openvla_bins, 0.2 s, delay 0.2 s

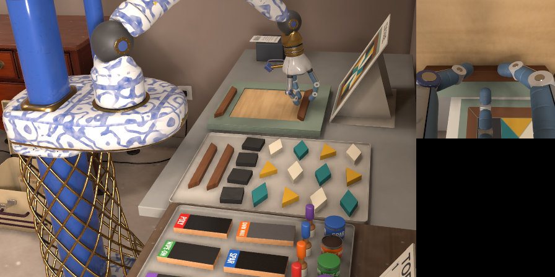R 302 -132 1810, 22 88 41, 71 -44 55, 39, tips 0 -28 147, 24 14 147, -24 14 147. Base. Camera 1594, -7 -88 -46

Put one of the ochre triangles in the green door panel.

131 133 102 125 112 123 74 128 128 128 128 128 128 128 128 128 128 128 128
